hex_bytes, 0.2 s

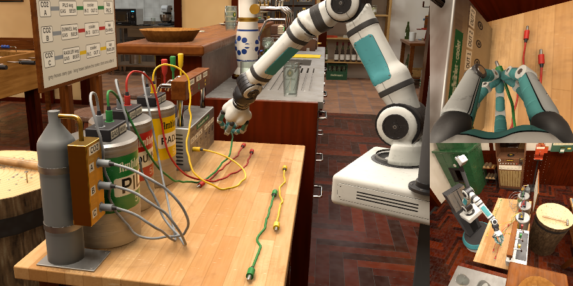R 53 439 1763, -23 74 63, 27 67 -69, 9, tips 0 -11 142, 9 -3 141, 10 9 144, -10 8 144, -8 -3 142. Base. Camera 547, 0 27 96, 100 0 0

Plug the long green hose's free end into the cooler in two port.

7ED83779E7F96B36A7FFF800800800800800800800800800800800800800800800800800800
